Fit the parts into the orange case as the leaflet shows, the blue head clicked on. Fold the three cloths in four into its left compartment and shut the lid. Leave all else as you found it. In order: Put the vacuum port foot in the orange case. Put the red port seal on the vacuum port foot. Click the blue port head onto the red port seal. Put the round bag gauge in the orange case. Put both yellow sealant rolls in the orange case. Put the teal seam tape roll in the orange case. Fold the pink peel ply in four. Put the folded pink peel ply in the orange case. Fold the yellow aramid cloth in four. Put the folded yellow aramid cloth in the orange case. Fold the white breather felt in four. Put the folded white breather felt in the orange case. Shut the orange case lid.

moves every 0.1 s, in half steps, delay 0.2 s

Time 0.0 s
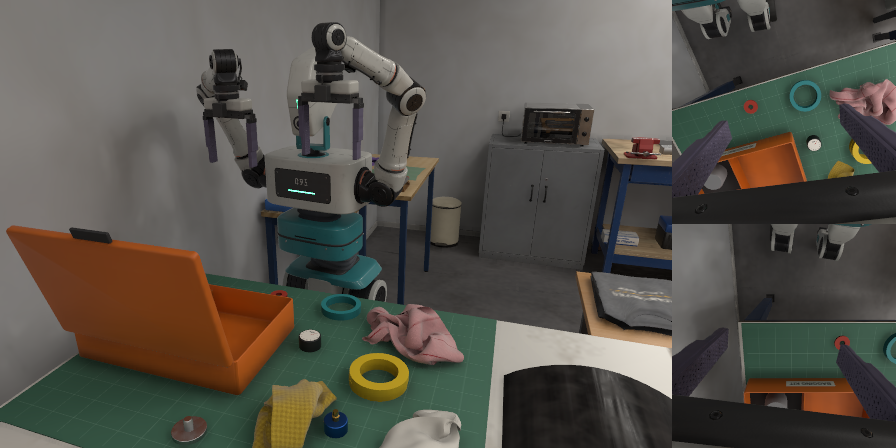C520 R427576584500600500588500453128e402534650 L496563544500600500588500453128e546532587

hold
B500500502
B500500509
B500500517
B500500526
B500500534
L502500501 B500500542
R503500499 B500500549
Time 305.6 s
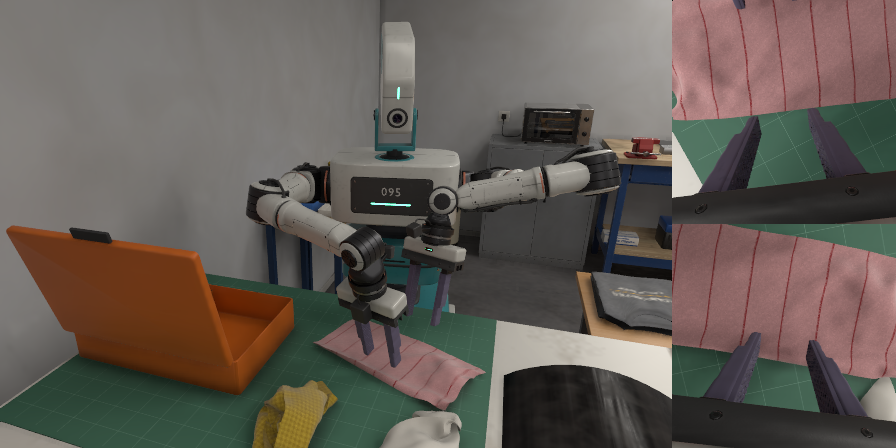C520 R522650461517597520577500436054e462579504 L545645489484597480423500563056e629562492

R499518502 L501510498
R500504500
hold
hold
hold
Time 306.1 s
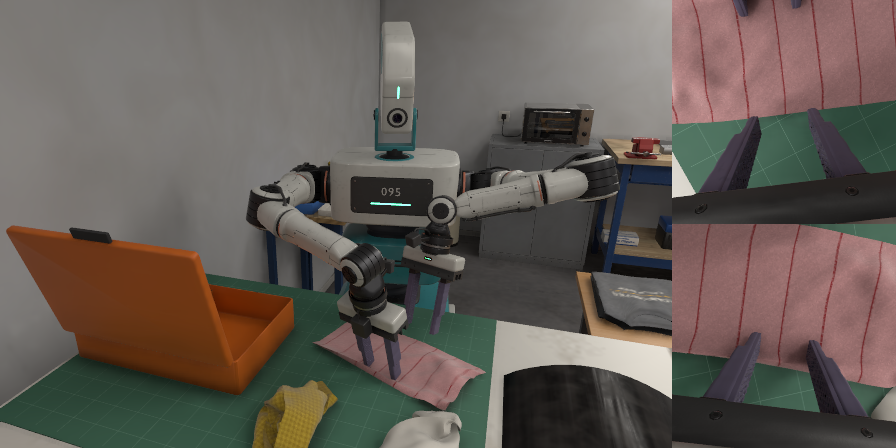C520 R522656461517597520577500436054e462582504 L545649489484597480423500563056e628564490

hold
R500502500
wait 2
R498502499
R497502497
R494504494
R494504494
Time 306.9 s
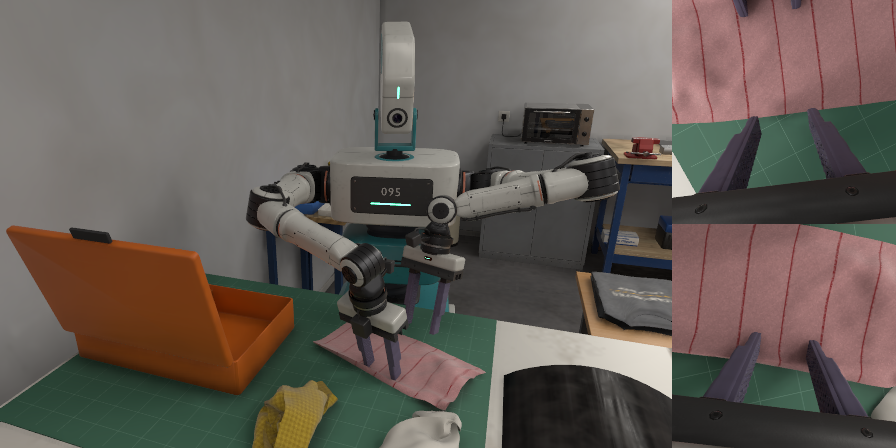C520 R522656461517597520577500436054e462582504 L545649489484597480423500563056e628564490

R494502494
R494504492
R496504492
R496504494
R496504494
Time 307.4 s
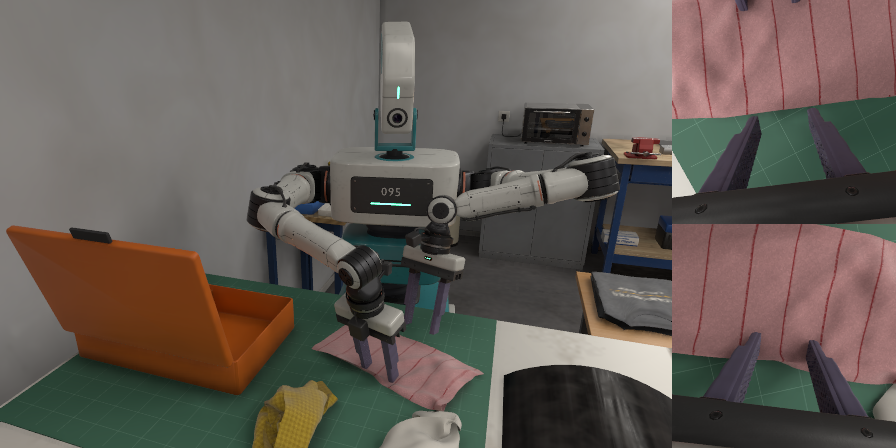C520 R520656459517596520577500436054e463583504 L545649489484597480423500563056e628564490

R495504496
hold
hold
hold
R496490499499502502500 L500486494501508498500
R494476500499506502500 L503472486501516498496
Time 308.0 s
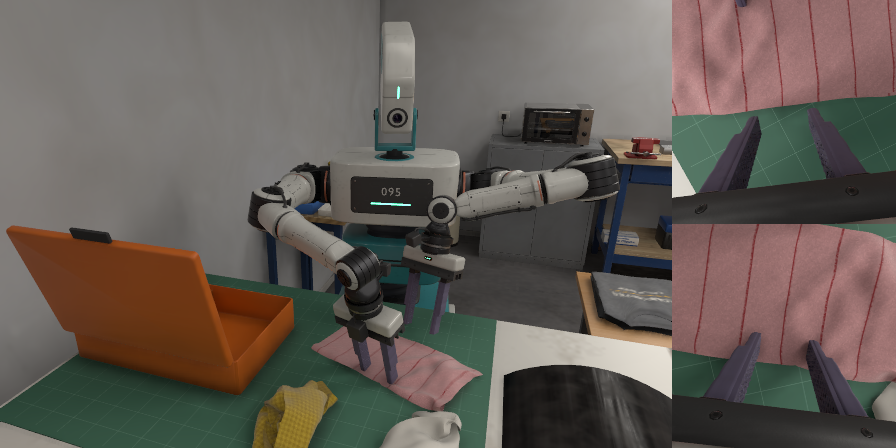C520 R520656458517596520577500436054e463583504 L545649489484597480423500563056e628564490

R496458501497508501500 L507460481503522499500
R493450502497510501500 L508454477503528497494e524488517
R490458503499512502500 L505462474503530497500
R489470502499516502497 L504476472501530496500
R487480506499522502500 L505488468501532496500
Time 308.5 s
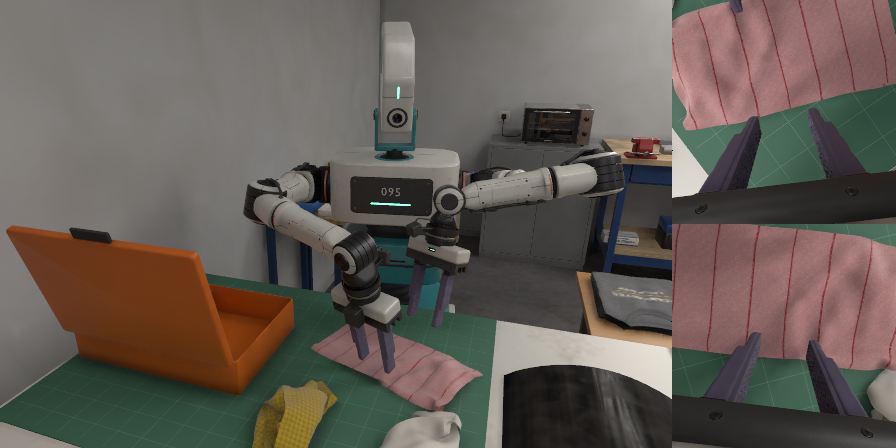C520 R518648458516597518573500432054e460578505 L546641485482597484434500575050e632562493

R485484507499528504500 L506492466501532498497
R482486509499532504500 L506496466501530498500
R480488510499532504500 L506496464501530496500
R476490513499530502496 L505496461499530496500
R474490512499530502495 L503496461499532497497
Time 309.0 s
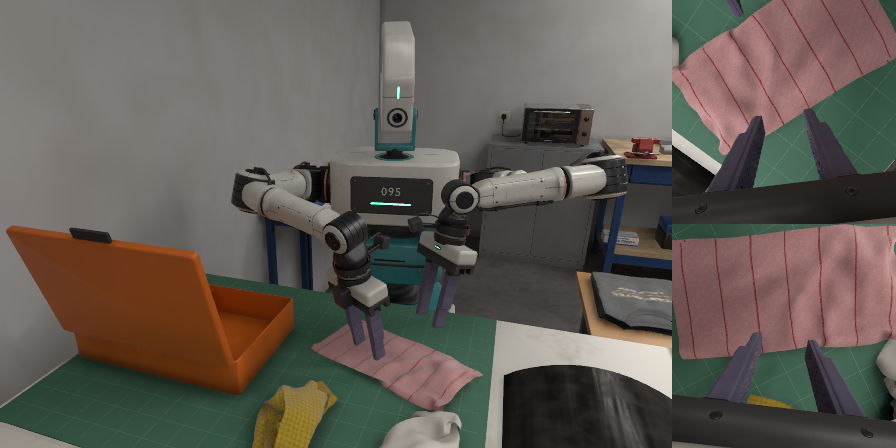C520 R514642460517598512556501417051e453573508 L548637476481598491459500591047e634565493

R474492512499530504500 L503498461499532497500
R474492514501530504500 L503498461499530496500
R474492512499530504500 L499498460501530496500
R474496512499530504496e476480521 L499498461501530498500
R476496513499530504500 L498498463499530497500e476500489
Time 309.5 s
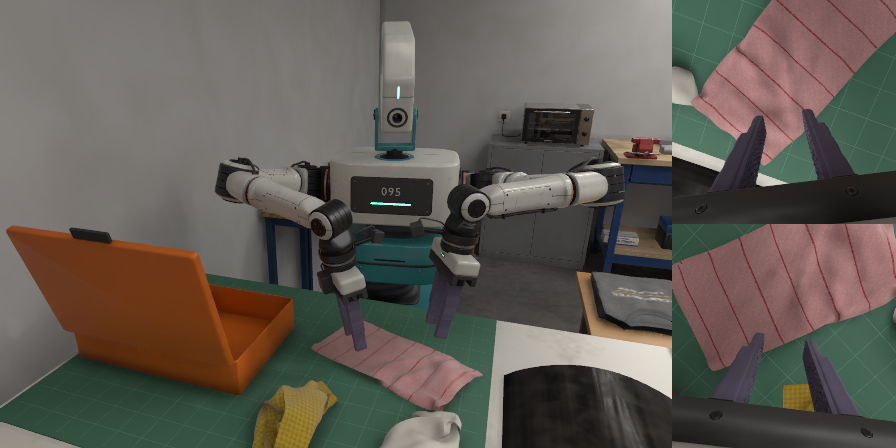C520 R508639463517598506529501404046e444569513 L549636465483598497488501599044e632568491

R479496512499530504500 L496498465499530496496
R480498510499530502500 L492498468499532496500
R482500509501530503497 L489502471499530497495
R487500508501530504500 L489502471499528497500
R488500509501530504500 L488504473499524497500
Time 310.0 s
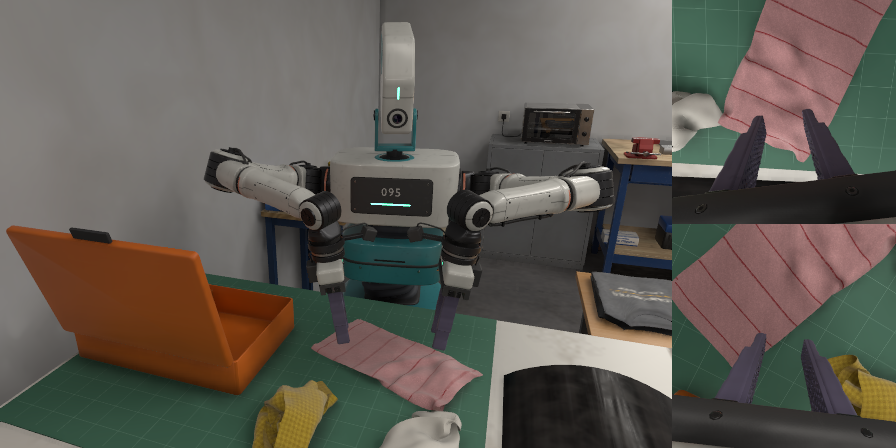C520 R501638467515599500500500400042e437564518 L548635455486599503518500598044e624569487

R488504509501532503500 L485506476499522497500
R488508509501532503500 L483508475497524497500
R492508510501530503500 L483512475497524497500
R494508511501530503496 L483516477497522497497
R494512511503530503500e503486503 L480518478497522497500
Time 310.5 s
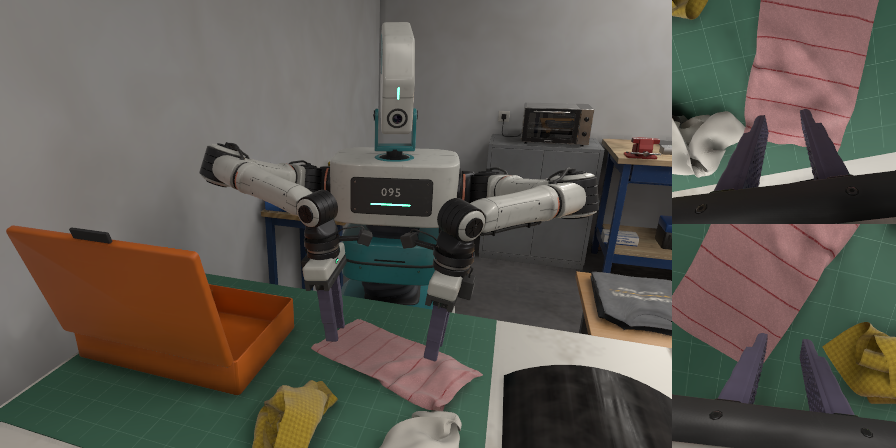C520 R498639469511599497470500405039e435562521 L544637448490599505541500591039e615571483

R494514511502530505500 L479520480497524497496
R496514511501530504500 L479520480499524497500
R498514512501530503500 L479520482498522499500
R497512509501524503500 L479516486498516499500
R501508504499514502500 L486510491498512499500
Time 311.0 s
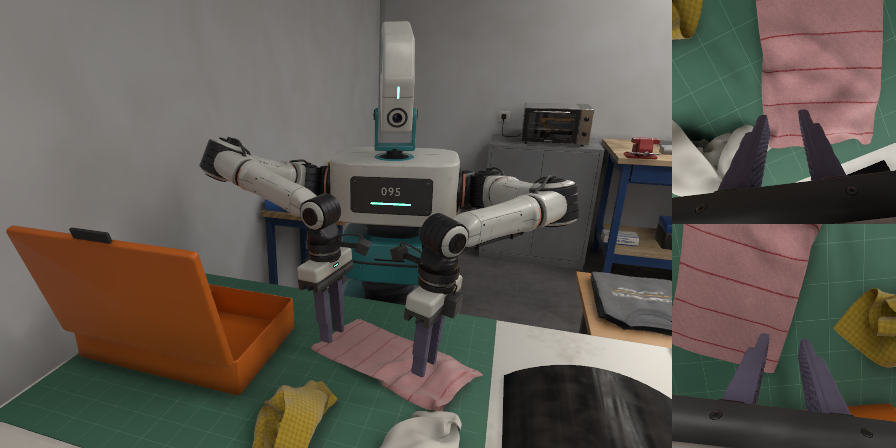C520 R497643472506600495444500417035e436559522 L539642442494600506561499580035e605574481

R501504503500506500500 L493506495498506499500
hold
hold
hold
R491522507502500501496 L501522492499498497496
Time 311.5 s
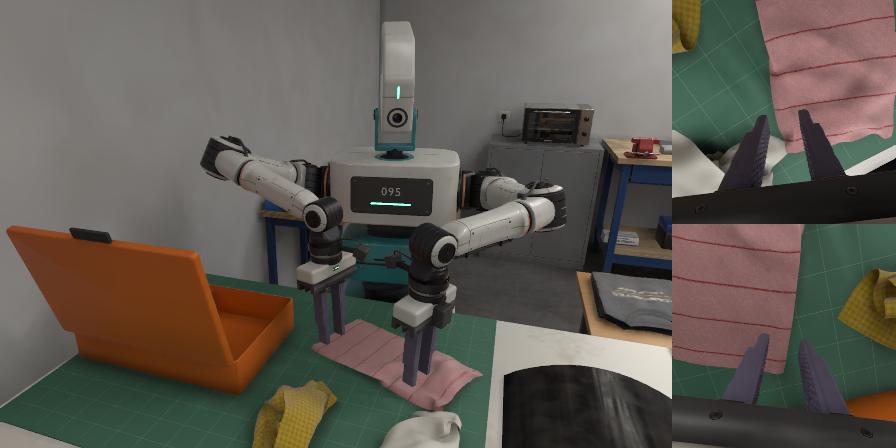C520 R496644473505600495434500425035e436559522 L535644440495600505568500573035e600576480

R482544515503502503500 L501544485497496497500
R484554509 L500556489
R495550502 L502552494
R499532502 L503532499
R502510501
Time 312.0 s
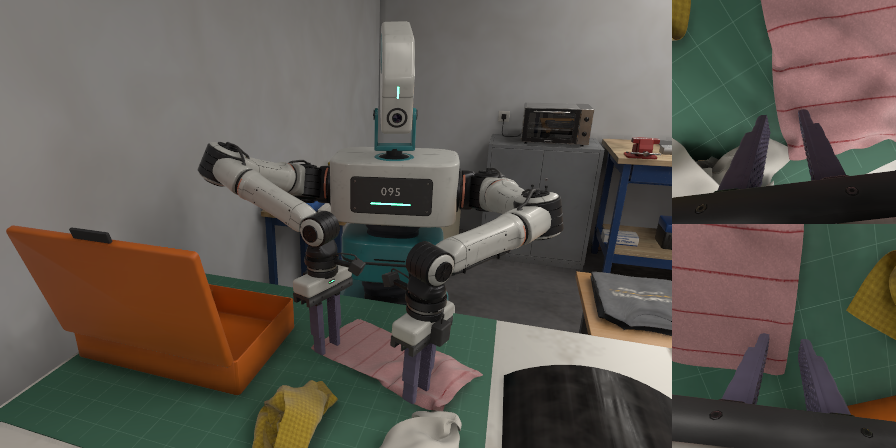C520 R493654475504600497433500426032e435562521 L535654438496600504567500575032e599580479

hold
hold
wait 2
R500502500500500500495 L500500500500500500496
R500504500 L499504502
R500506500 L499508502
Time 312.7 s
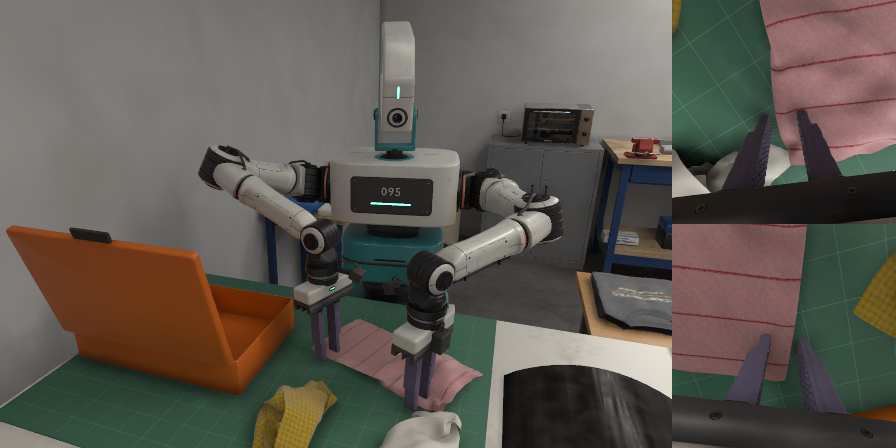C520 R494656475504600496433500426031e435564520 L536656438496600503566500575031e599582479

R502508501 L500508500
R502508501500500500496 L501510503500500500495
R503508503 L503510503
R503508503500498500495 L503510503500500500496
R504508506 L504510506
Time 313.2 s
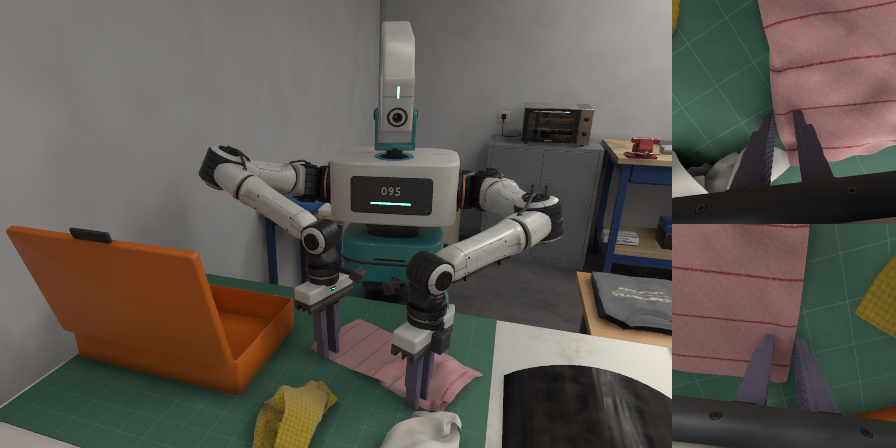C520 R494657476504600497433500426022e435564520 L536656438496600503566500575022e599582479

R502508505500500500495 L504508506502500501495
R504508506 L506508506
R504508506500500500496 L506508506502500501496
R506508508 L507508509
R506508506502500501497 L507508509501500498497
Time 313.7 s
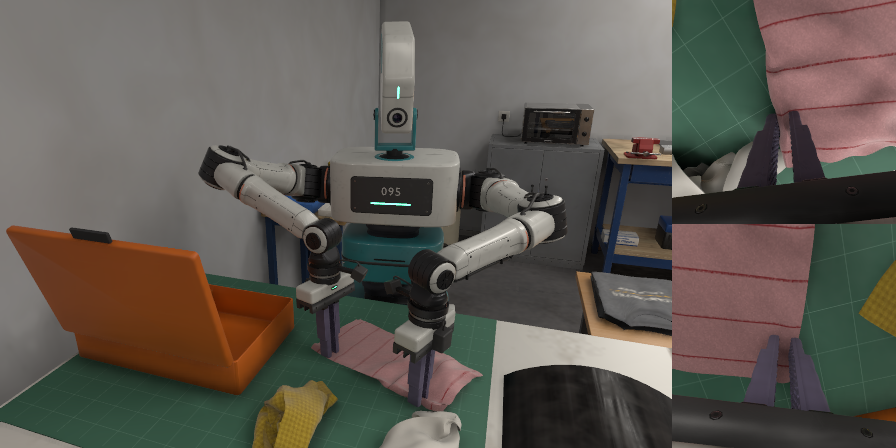C520 R495656477504600496433500425013e435564520 L536656439496600503566501575013e601581479

R507508509 L506508506
R506508508 L506508506503500499495
R506506508501500498500 L506508506
R506506508 L507508509
R506508506
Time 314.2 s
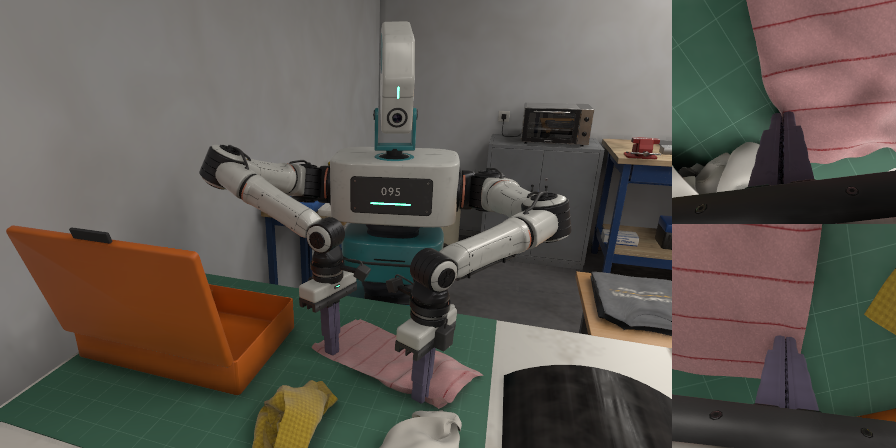C520 R496657478503600496433499425000e436563520 L538656440496600502566501575002e603581479

L506508506
R504506506
hold
hold
hold
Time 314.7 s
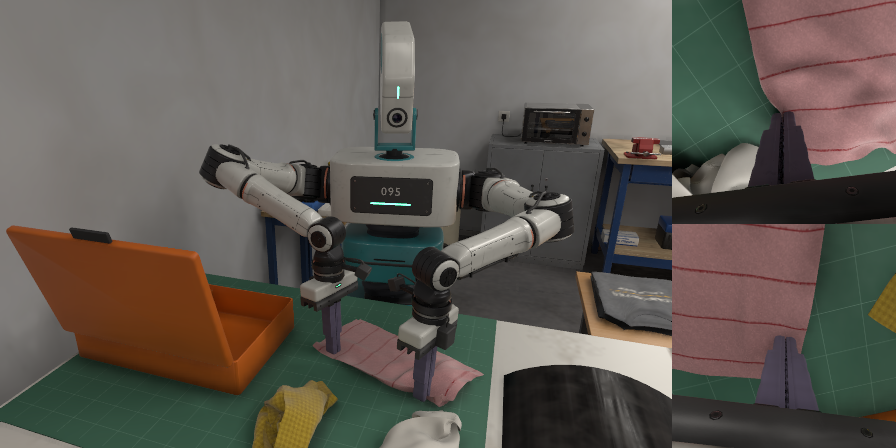C520 R497656479503600496433499425000e436563520 L538656441496600503566501575002e604581480

R479484505508500496532
R457464508513500494500
R467470503508500494500
R489490500
hold
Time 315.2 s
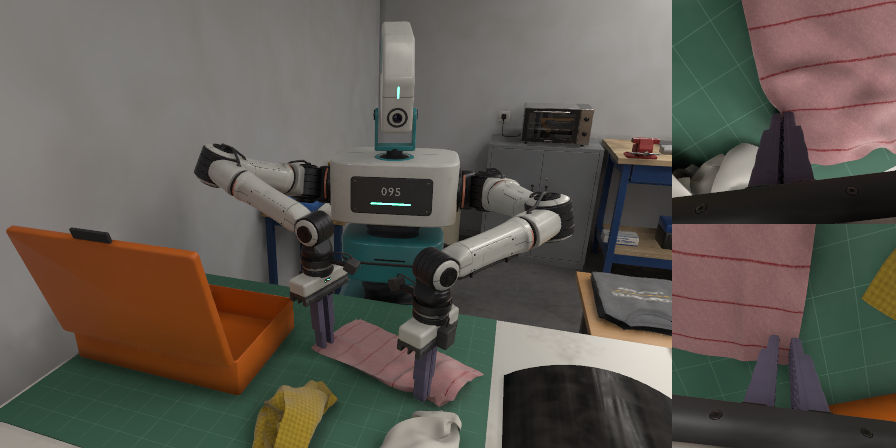C520 R491652480506600501433505426023e432563523 L538656441496600503566500575002e604581480

hold
R500500500
hold
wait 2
R497520497
R493536495497498501500
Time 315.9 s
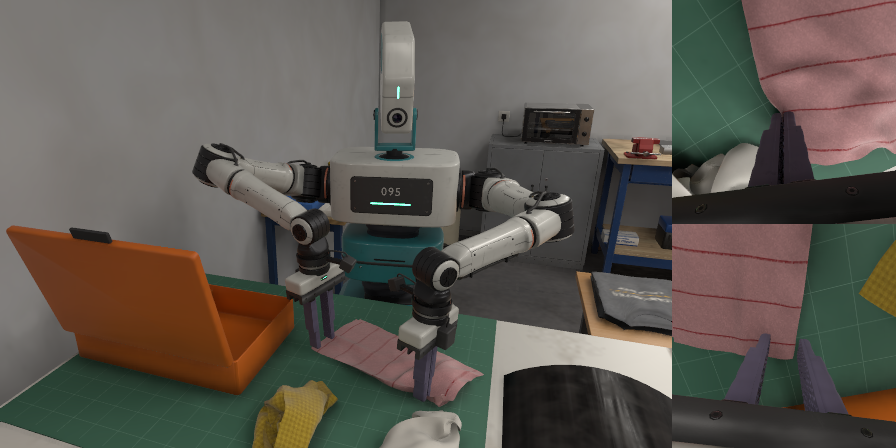C520 R491651480507600502434506426032e430563524 L539656441496600503566500575002e604581480

R492526497 L502510501
hold
R500500500
hold
R501502498500500500496
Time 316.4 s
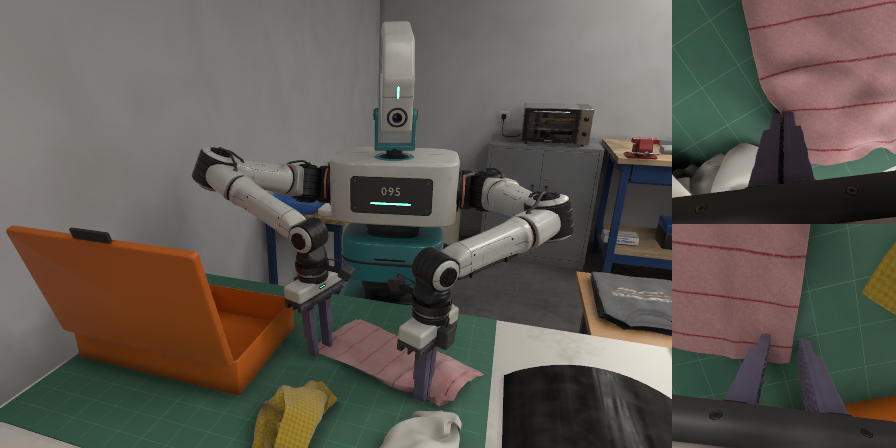C520 R490656480506600501434505425032e430565524 L539656441496600503566500575002e604581480

R501504498
R500506500
R500508500
R502510501
hold
R502508501502500501496
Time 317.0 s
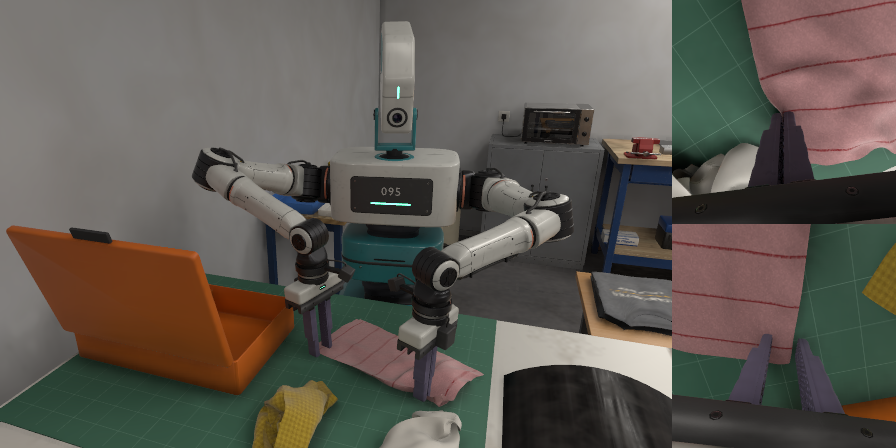C520 R490657480506600501434505425028e430565523 L539656441496600503566500575002e604581480

R501508503
R504508506503500499495
R506508506
R506508506501500498495
R506506506
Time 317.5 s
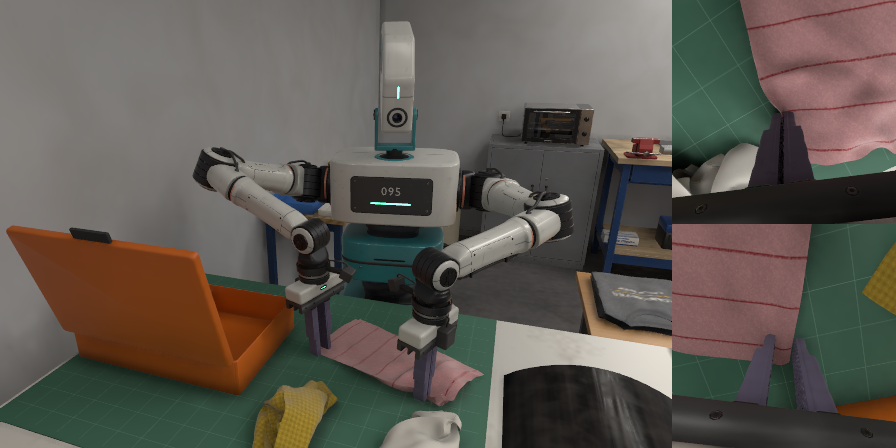C520 R490657480505600501434504425021e431565523 L539656441496600503566500575002e604581480

R503506503501500498495
R504508506
R504508506503500499496
R504506506
R504506506502500501497
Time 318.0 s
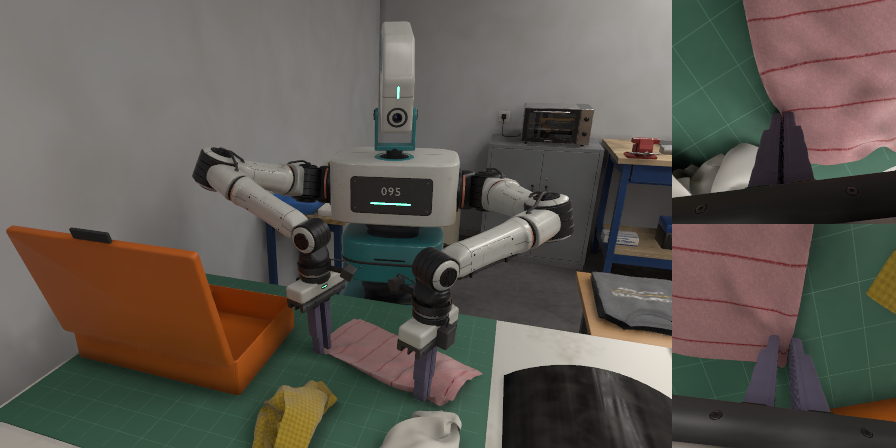C520 R491657480506600501434504425013e430565523 L539656441496600503566500575002e604581480

R504508506
R504508506500500500495
R506508508
hold
R504508506503500499500
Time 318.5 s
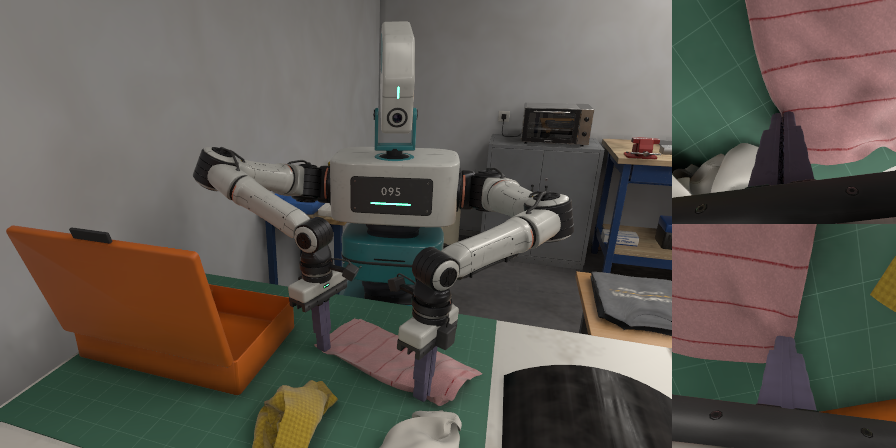C520 R491657481505600501434504425000e431565523 L539656441496600503566500575002e604581480

R504506506
hold
R503508503
R501508503
hold
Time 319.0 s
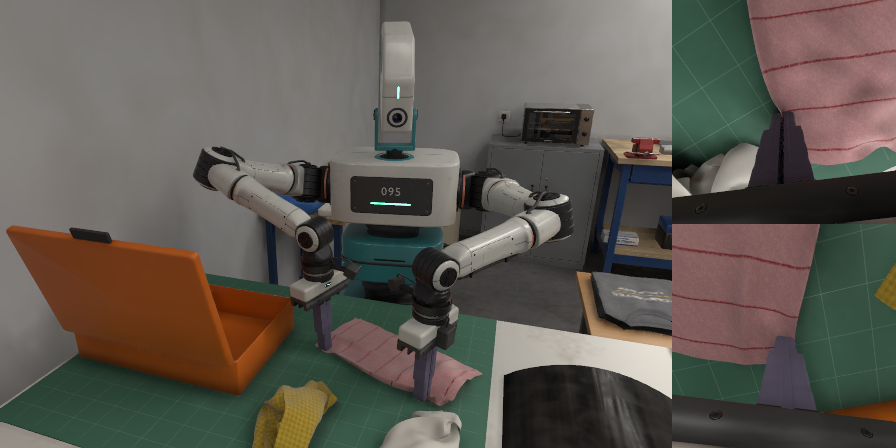C520 R492657482505600501434504425000e431565523 L539656441496600503566500575002e604581480

hold
R499486502497502501540
R498468499494502504540
R498472495496500505540
R499492497499500502540
R501500498500500500540
R500502500500500500521
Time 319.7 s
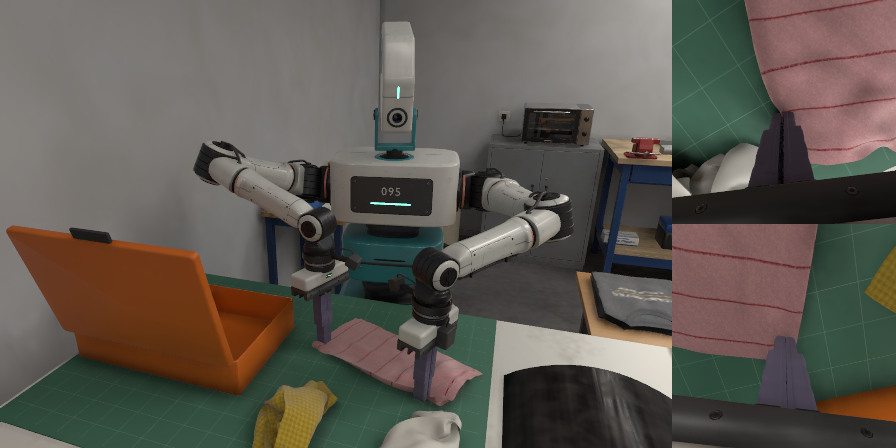C520 R492652482503600498434500425010e431562524 L539656441496600503566500575002e604581480

hold
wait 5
R499502497
hold
R501500498
hold
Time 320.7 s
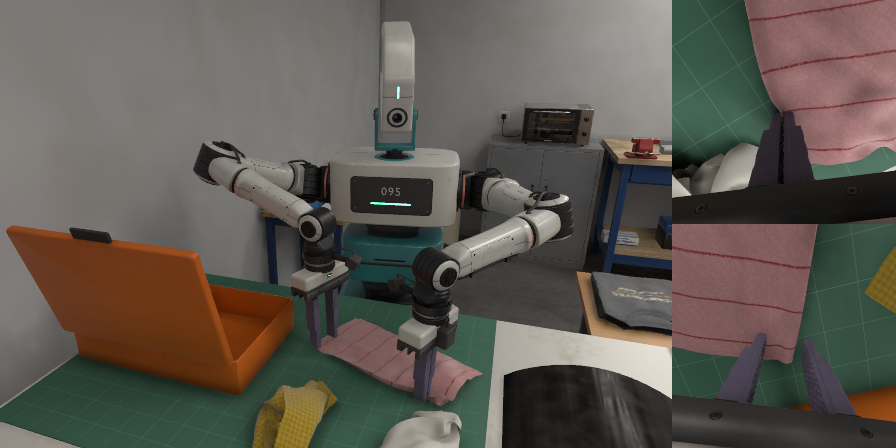C520 R492652482503600498433500425042e431562524 L539656441496600503566500575002e604581480

R501508498
R499524496
R498528495
hold
hold
hold
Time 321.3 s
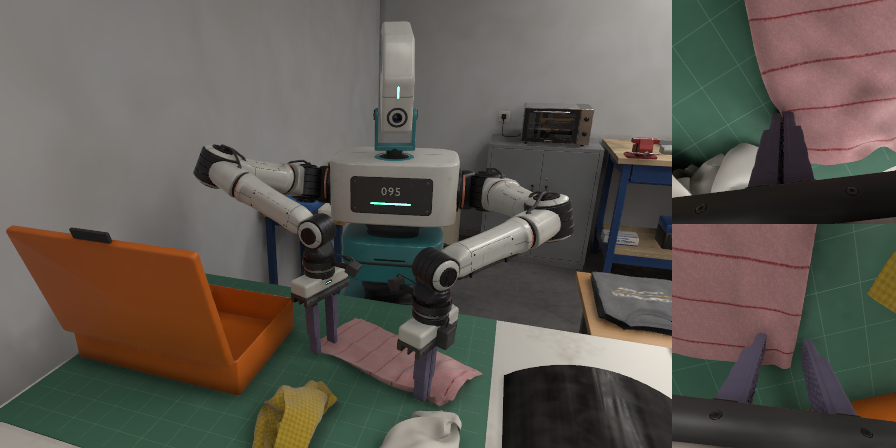C520 R491656481503600498433501425042e431564523 L539656441496600503566500575002e604581480

hold
R500502500
R500504500
R501506498
R501506498
R501506498
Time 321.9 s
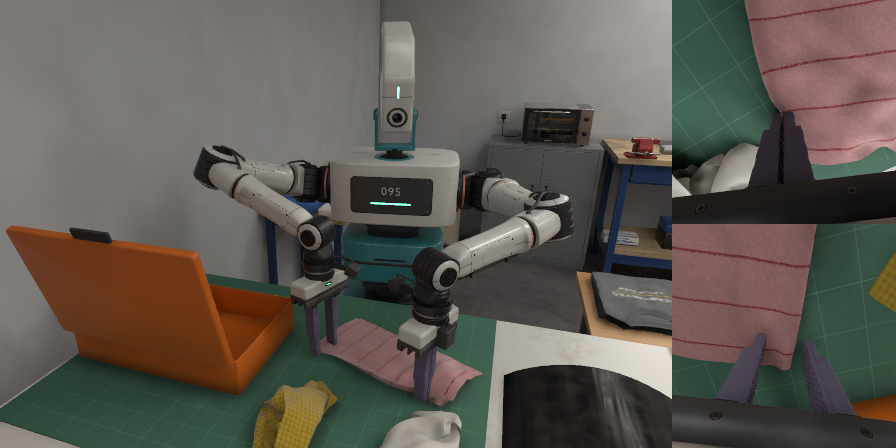C520 R491656481503600498433500425042e431564523 L539656441496600503566500575002e604581480

R502508501
R503506503
R505506504
R506506506
R508506507
R506506506
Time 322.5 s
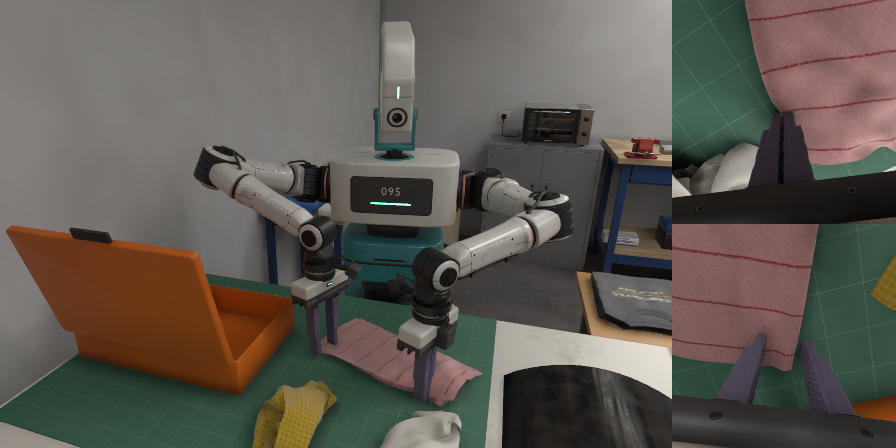C520 R492657482503600498433500425041e431564523 L539656441496600503566500575002e604581480

hold
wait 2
R501506503500500500496
hold
hold
R502508501
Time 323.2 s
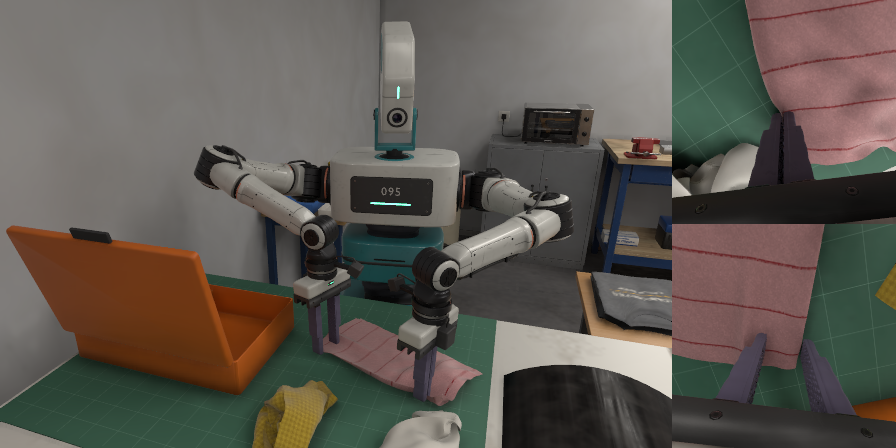C520 R493657483503600498434500425041e432564523 L539656441496600503566500575002e604581480

hold
hold
R500508500500500500495
hold
R500508500
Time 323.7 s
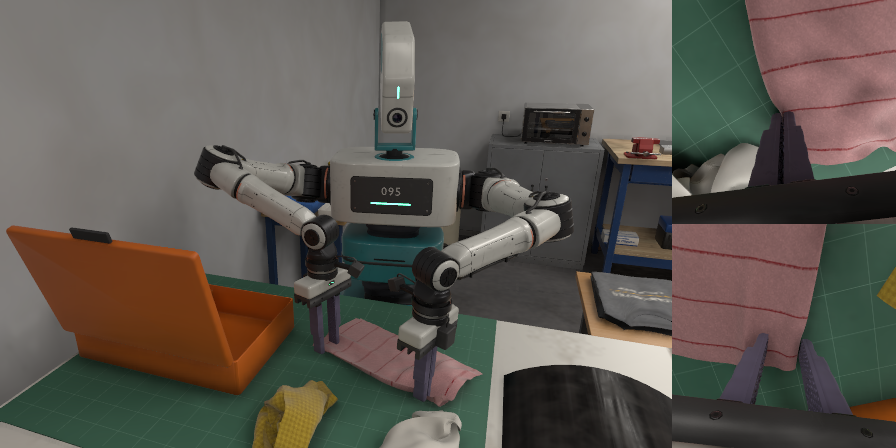C520 R493657483503600498434501425033e432564523 L539656441496600503566500575002e604581480

hold
R500506500500500500495
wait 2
R498508499
R500508500499500502495
hold
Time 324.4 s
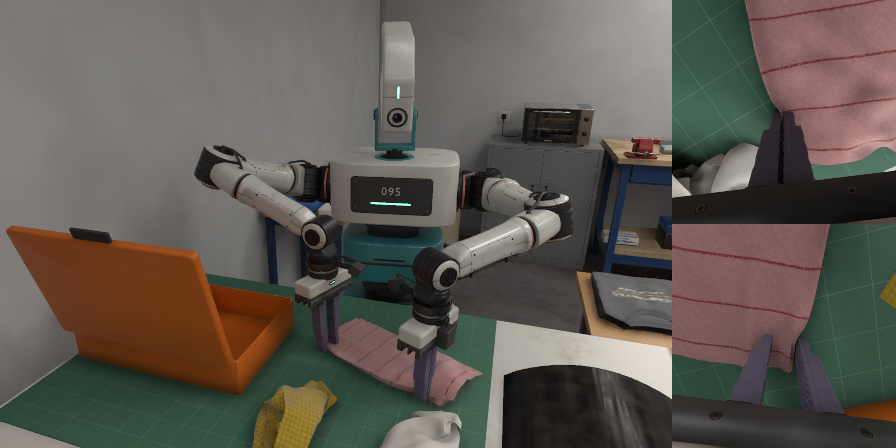C520 R493657483503600498434501425028e432564523 L539656441496600503566500575002e604581480

hold
hold
R500508500498500499495
hold
R498508499500500500500
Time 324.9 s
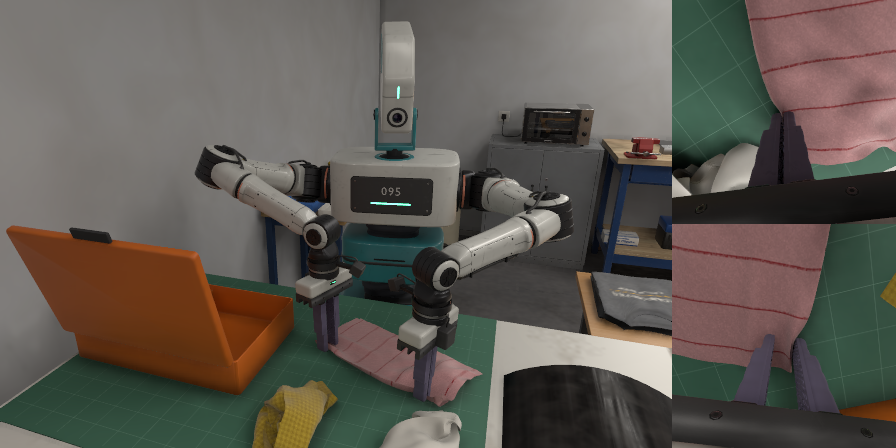C520 R494657484503600498434501425018e432564522 L539656441496600503566500575002e604581480

hold
R500508500500500500495
hold
hold
hold
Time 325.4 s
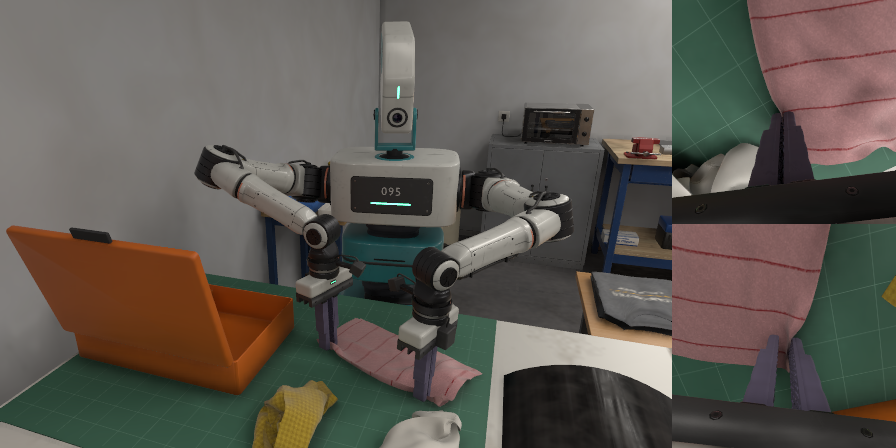C520 R494657484503600498434500425013e432564523 L539656441496600503566500575002e604581480

R500508500500500500496
hold
R500508500
hold
R500508500500500500497
R501508503500500500497
hold
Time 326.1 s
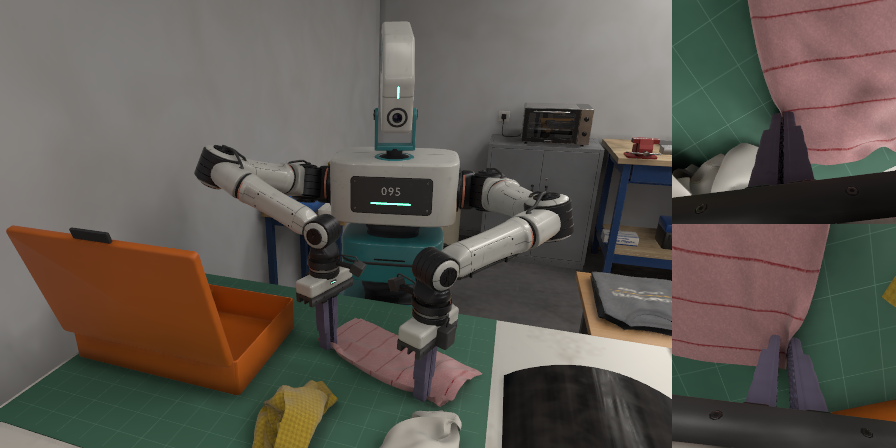C520 R494657484503600498434500425008e432564523 L539656441496600503566500575002e604581480

hold
hold
hold
R501508503
hold
hold
R501510503
hold
R501508503
hold
hold
hold
hold
hold
R501510503
hold
R501508503
hold
hold
hold
hold
hold
R501510503
hold
R501508503
hold
hold
hold
hold
R501510503
hold
R501508503
hold
hold
hold
hold
hold
R501510503
hold
R501508503
hold
hold
hold
R501510503
hold
R501508503
hold
hold
hold
R501510503
hold
R501508503
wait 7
R502506505
hold
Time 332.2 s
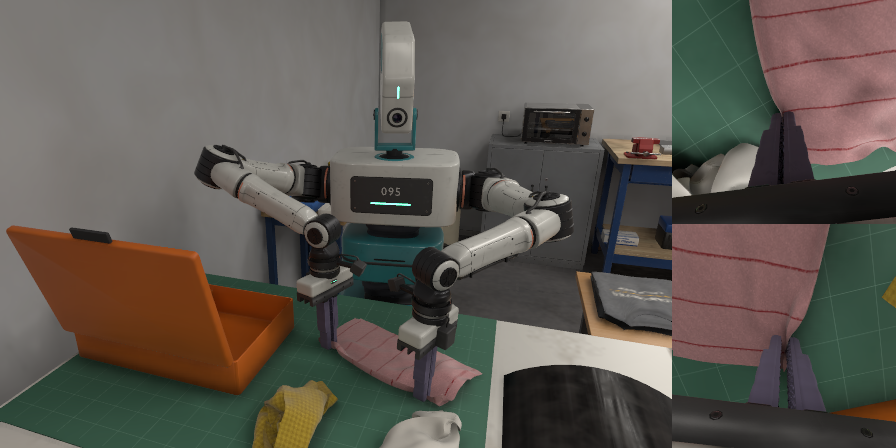C520 R494657484503600497434500425008e432564523 L539656441496600503566500575002e604581480

R501506503
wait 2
R499502502502500501500 L504506501
R501496503 L504500501502500501500
R501492503 L504494501
R499486502502500501495 L502488501
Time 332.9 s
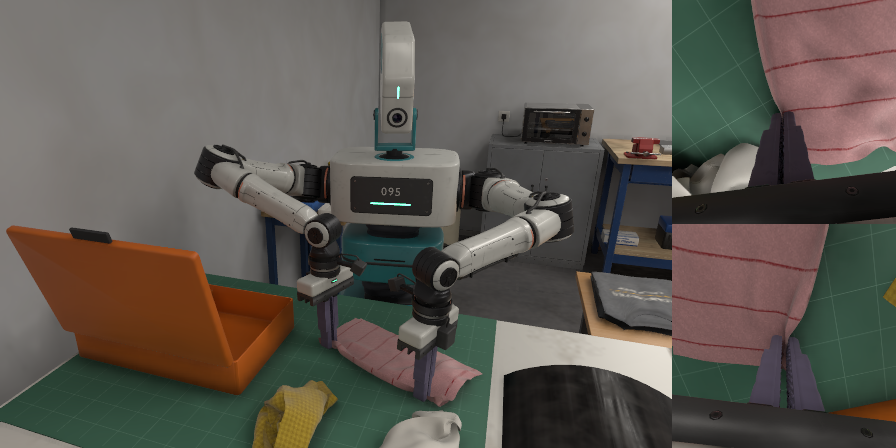C520 R494656484503600497434500425006e432564523 L539656441496600503566500575002e604581480

R498484499 L500482500
R498484499 L500482500
R500482500 L500484500
R500484500 L500484500
R500488500 L500488500
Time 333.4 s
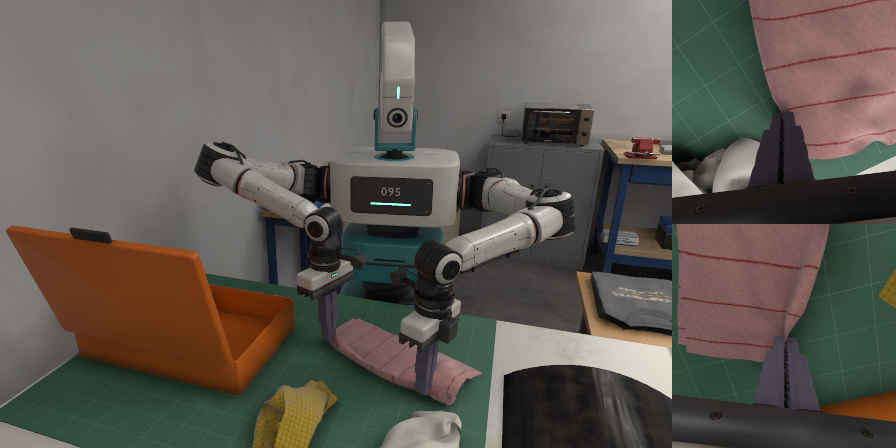C520 R494652485503600498434500425002e432562523 L539653442496600504566500575002e605579480

R500492500 L500492500
hold
hold
R500500500
hold
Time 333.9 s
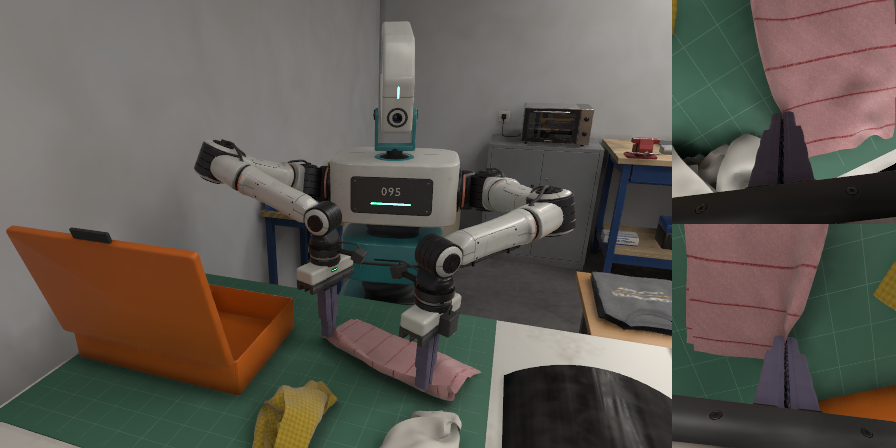C520 R494650485502600498434500425002e432561524 L539650442496600504566500575002e605578480

hold
hold
hold
R499500502
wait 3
R500486500500502500500 L501486503
R497470501499502497500 L501468504501502503500
R495456502497502497500 L498452506
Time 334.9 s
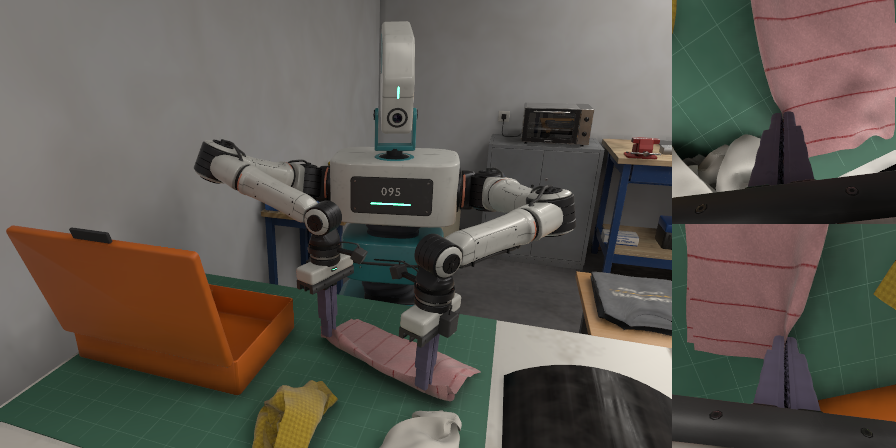C520 R494649485502600499434501425002e432561524 L539650442496600504566500575002e605578480

R492446504497502497500 L495444507502502501500
R490442505497502497500 L494440506502502501500
R490442505497502497500 L494440506503502503500
R490442505497500497500e490478528 L492440506
R487442502498498499500 L490442503502498501500
